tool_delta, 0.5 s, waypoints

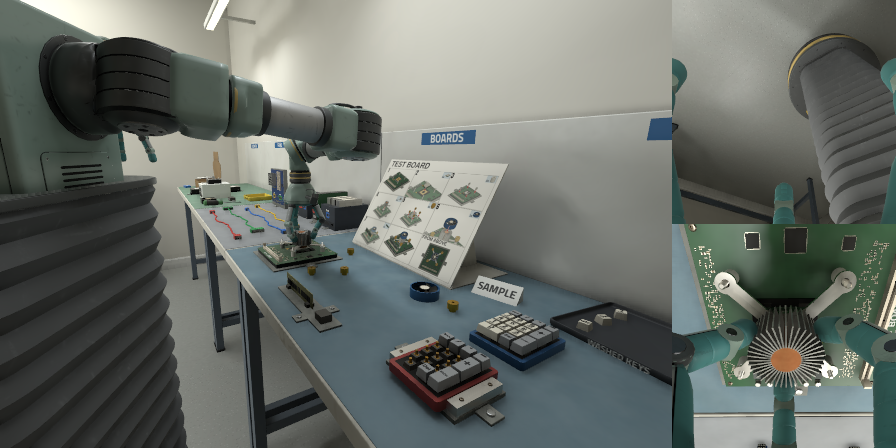R -100 239 913, 0 100 0, -100 0 3, 47, tips 0 -30 146, 29 16 146, -27 16 146. L -554 17 861, 0 100 0, 100 0 -1, 142, tips 0 82 147, 71 -41 147, -71 -41 147. Base. Camera 300, 0 22 97, 100 1 0

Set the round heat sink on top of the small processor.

R501500502500500500485t500520492i471486486m527485487 L500500500500500500500 B500500500
